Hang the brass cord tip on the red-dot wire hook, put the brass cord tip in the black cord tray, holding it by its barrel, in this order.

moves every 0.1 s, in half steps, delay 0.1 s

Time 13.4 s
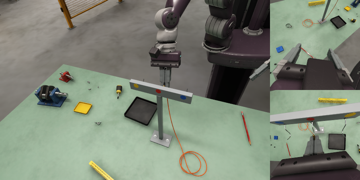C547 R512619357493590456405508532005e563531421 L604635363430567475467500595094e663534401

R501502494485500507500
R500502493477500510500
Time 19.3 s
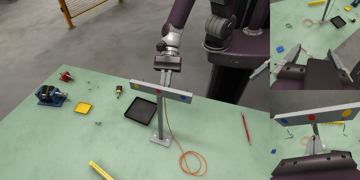C547 R510621354478562424405503530005e560532423 L604634363430567475467500595094e663534401

R504496505518500491500
R504498505518500491500
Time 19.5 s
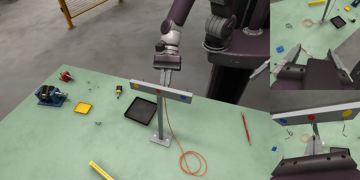C547 R510621354480568429405504530005e561531423 L604634363430567475467500595094e663534401

R505498506518500491500
R505496506520500493500
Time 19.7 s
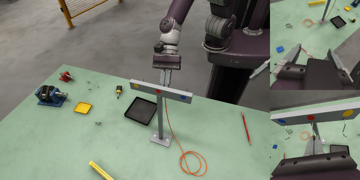C547 R511621355483573434405505530005e562531423 L604635363430567475467500595094e663534401

R505496506520500493500
R505496506518500491500
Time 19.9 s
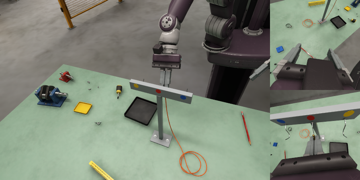C547 R511621355485578439405505530005e563531423 L604634363430567475467500595094e663534401

R505496506520500490500
R504494509523500490500
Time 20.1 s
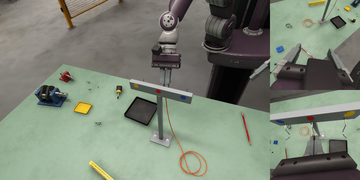C547 R511621356488582444405507530005e563531422 L604634363430567475467500595094e663534401

R504492509520502493500
R504492509512502496500
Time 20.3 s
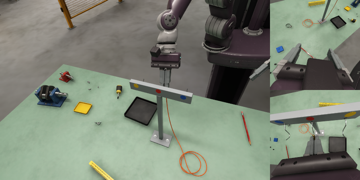C547 R512620357491587451405507531005e563531421 L604635363430567475467500595094e663534401

R506490508506500498500
R507486510
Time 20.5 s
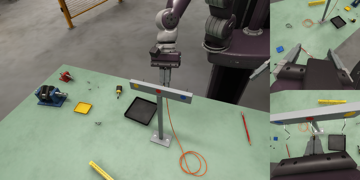C547 R512620357491589455405507532005e563531421 L604635363430567475467500595094e663534401

R507484510
R506484511
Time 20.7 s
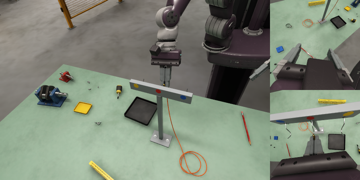C547 R512618358492589455405507532005e564530422 L604635363430567475467500595094e663534401

R506480511
R508476514
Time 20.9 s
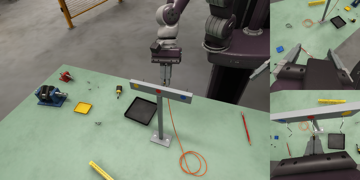C547 R513617359492589455405507532005e565530423 L604635363430567475467500595094e663534401

R514476522
R514478535
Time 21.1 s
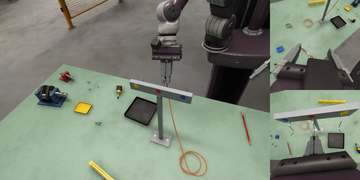C547 R513614361492589455405507532005e566529424 L604635363430567475467500595094e663534401

R499496548500504500500
R481520557500508500500
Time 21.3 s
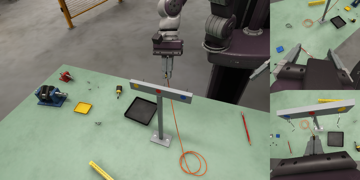C547 R514612365491589455405507532005e569528427 L604635363430567475467500595094e663534401

R463544561500510503500
R449560559499512506500
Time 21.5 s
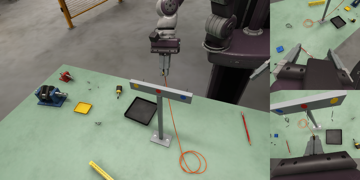C547 R511615371490588454407507535005e569528429 L604634363429566475467500595094e663534401

R444570555499514506500
R444574548501516504500
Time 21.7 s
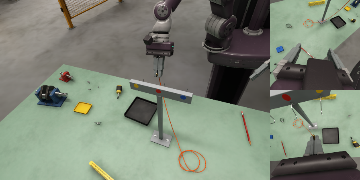C547 R506622377487588454408506539005e565529429 L604634363429567475467500595094e663534401

R446580541500516507500
R449584532500516507500
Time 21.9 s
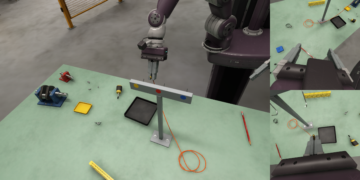C547 R499631382483588455410505544005e559531428 L604634363430567475467500595094e663534401

R451588522500516507500
R454592512499516506500
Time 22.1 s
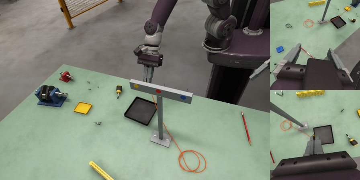C547 R494640385479587456413504549005e551535426 L604634363430567475467500595094e663534401

R459596506498516507500
R467596503499514506500
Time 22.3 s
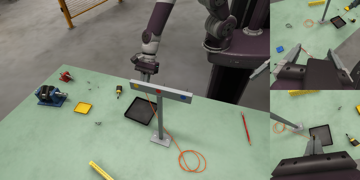C547 R489650386475587457416503554005e542540424 L604634363430567475467500595094e663534401

R477590503499510506500
R487580503501506504500
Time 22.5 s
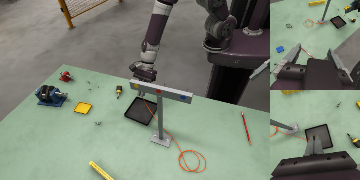C547 R485661386472586458418502557005e535548422 L604634363430567475467500595094e663534401

R494564502
R500550500
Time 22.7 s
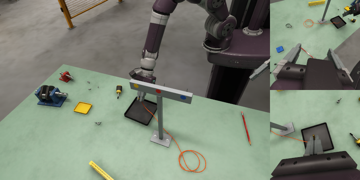C547 R484669386471586458419501559005e531555421 L604634363430567475467500595094e663534401

R503532500
R503516500
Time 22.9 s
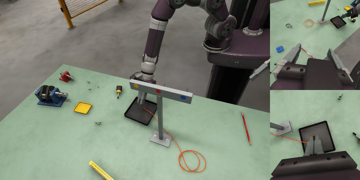C547 R484674386470586459419500559005e529559420 L604634363430567475467500595094e663534401

R503506500
hold
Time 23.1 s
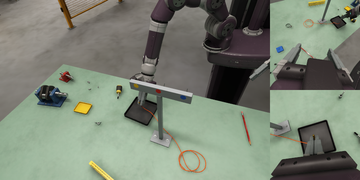C547 R484676386470586459419500559005e528561420 L604635363430567475467500595094e663534401

hold
hold
R501504502502500499500
